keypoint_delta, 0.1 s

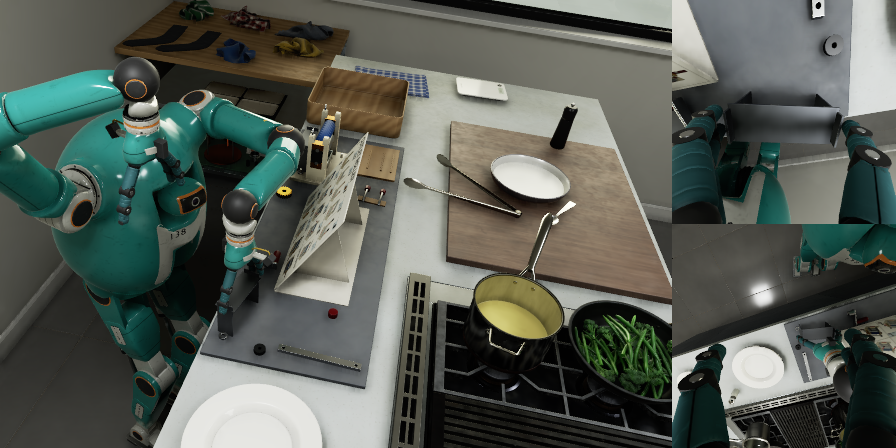R -280 673 886, 0 100 0, 43 0 90, 126, tips 0 -75 146, 12 74 147, -12 74 147. L -120 966 951, 1 100 0, -40 0 -92, 126, tips 0 75 145, 12 -75 146, -12 -74 147. Base. Camera 1078, 6 62 78, 99 -10 0

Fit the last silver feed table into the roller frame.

R500500500 L500500500503500506497500494t500493500i500506500m500507500 B500500500
